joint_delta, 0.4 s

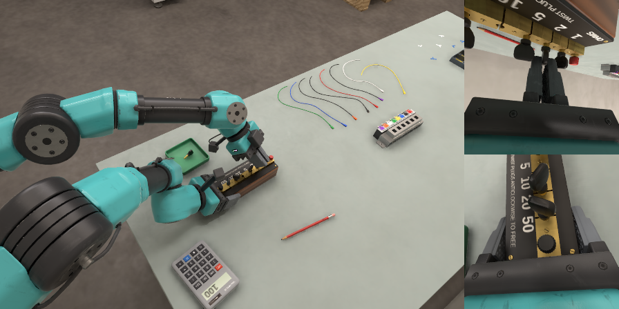R joints -20 65 83 41 -37 135, 799 8 26, 89 6 -45, 7 -100 0, 70. L joints -12 75 34 17 48 -60, 904 1 96, 36 -59 -73, 85 52 0, 5. Camera 508 -390 821, 37 49 -79, 84 -54 6

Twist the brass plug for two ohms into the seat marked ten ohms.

R500500499505502496490 L489468587456393597495
